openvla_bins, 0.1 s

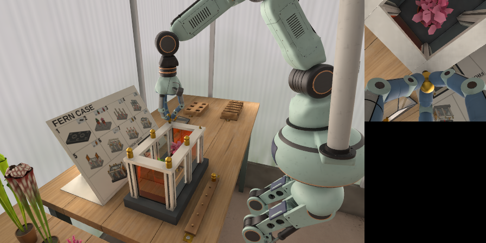R -46 -21 773, 2 91 42, -100 -1 5, 8, tips 0 -9 144, 12 7 145, -10 7 145. Base. Camera 504, -2 -91 -42

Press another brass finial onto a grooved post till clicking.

128 133 130 128 128 128 83 128 128 128 128 128 128 128 128 128 128 128 128
